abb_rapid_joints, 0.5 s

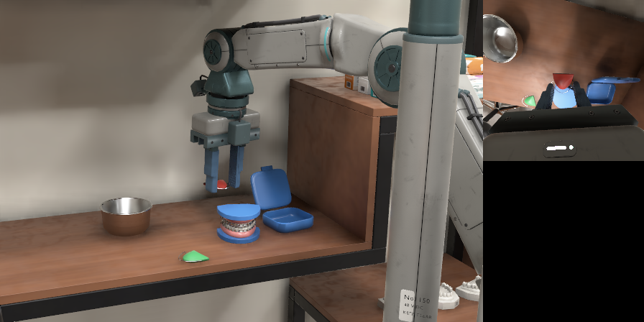R joints -58 34 9 65 -5 78 3, 336 539 85, 2 6 -100, 89 -46 -1, 38. Torso joints 109. Camera -761 47 455, 89 37 -27, 39 -92 1
MoveAbsJ [-57.5,33.5,9.1,65.1,-4.8,78.2,3.2], vmax, fine, tool0;
g_MoveTo 38.1;
Set_torso [109.4];

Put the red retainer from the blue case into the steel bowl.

MoveAbsJ [-66.6,46.0,11.0,44.3,-8.2,82.7,3.2], vmax, fine, tool0;
g_MoveTo 28.1;
